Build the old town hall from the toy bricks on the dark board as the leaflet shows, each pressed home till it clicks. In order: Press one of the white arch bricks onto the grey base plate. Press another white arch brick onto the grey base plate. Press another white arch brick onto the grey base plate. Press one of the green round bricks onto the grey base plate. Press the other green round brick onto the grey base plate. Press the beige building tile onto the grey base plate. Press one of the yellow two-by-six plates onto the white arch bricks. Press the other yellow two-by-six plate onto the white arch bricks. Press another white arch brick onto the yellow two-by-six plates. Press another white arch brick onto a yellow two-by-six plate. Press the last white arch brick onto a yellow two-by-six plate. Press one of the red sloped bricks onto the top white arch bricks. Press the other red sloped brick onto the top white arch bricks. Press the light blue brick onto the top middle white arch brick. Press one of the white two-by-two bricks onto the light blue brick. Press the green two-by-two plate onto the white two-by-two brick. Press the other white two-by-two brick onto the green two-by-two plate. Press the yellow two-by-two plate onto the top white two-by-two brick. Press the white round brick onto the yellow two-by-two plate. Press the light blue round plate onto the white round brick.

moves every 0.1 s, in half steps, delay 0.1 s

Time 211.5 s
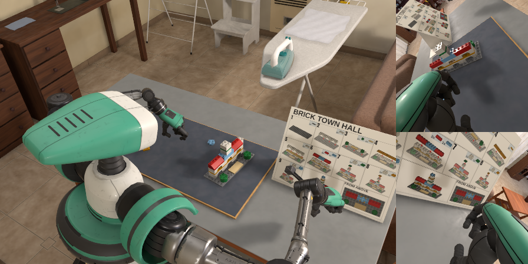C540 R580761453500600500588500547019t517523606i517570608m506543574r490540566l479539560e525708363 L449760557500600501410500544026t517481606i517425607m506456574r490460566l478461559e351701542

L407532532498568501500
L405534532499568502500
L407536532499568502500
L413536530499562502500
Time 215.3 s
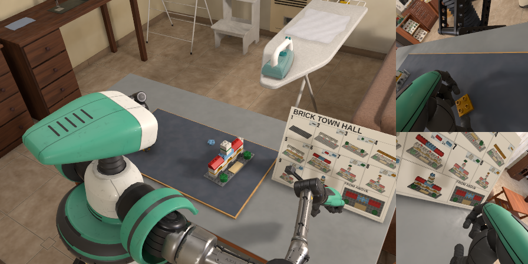C540 R580761453500600500588500547019t517523606i517570608m506543574r490540566l479539560e525707363 L415782570500600500475500597026t517481606i517425607m506456574r490460566l478461559e356727537

Lt500495500i500505500
hold
Li500505500
Li500505500
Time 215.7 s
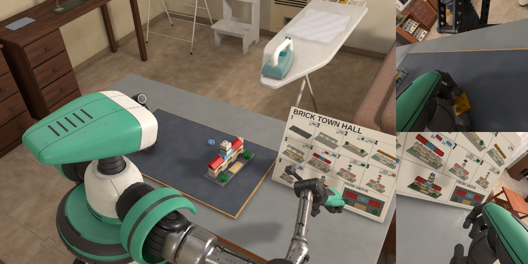C540 R580761453500600500588500547019t517523606i517570608m506543574r490540566l479539560e525707363 L416784570500600500475500597020t517477606i517429607m506456574r490460566l478461559e356727537

Lt500499500
Lt501497500i500500501
L500500500t500500499i500501500
Lt500498499i500504498m500500498r500500498l501500498
Lt500496498i501506497m500500497r500500497
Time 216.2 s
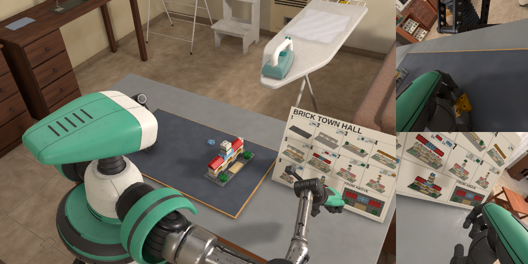C540 R580761453500600500588500547019t517523606i517570608m506543574r490540566l479539560e525707363 L416784570500600500475500597017t517476606i517432608m506456574r490460566l478461559e356727537

L502498499m500500497l501500497
L507484496500494500500t500494499i501507498m500500497r500500497
L517468493500488500500m500500497r500500497l501500498
L540460485500472500500m500500497l500500498
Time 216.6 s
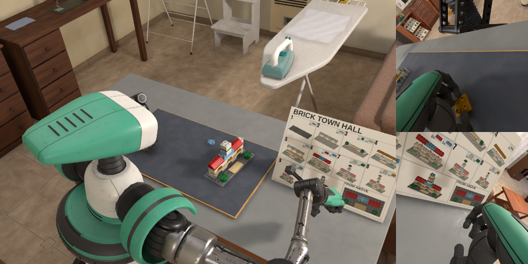C540 R580761453500600500588500547019t517523606i517570608m506543574r490540566l479539560e525707363 L417782570500600500472500596016t517475607i517433608m506456570r490460562l479461556e356727537

L563460477500454500500m500500497r500500497l500500498
L578460470498444499500
L587456468499438498500t500494497m500500497r500499497l500499498
L590456467501436498500
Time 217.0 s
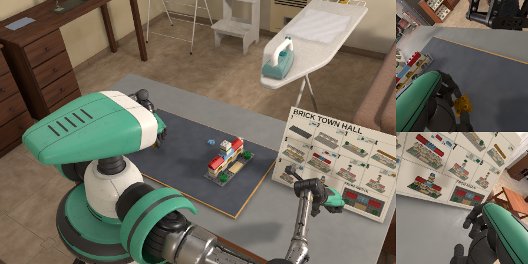C540 R580761453500600500588500547019t517523606i517570608m506543574r490540566l479539560e525707363 L430773565499600500443500582016t517475607i517433608m506456567r490460559l479461554e355727536

L590458467501436498500m500500497r500499498l500499498
L590458465501436498500
L592460465501434498500
L592462465501434498500m500499499r500499499l500499499
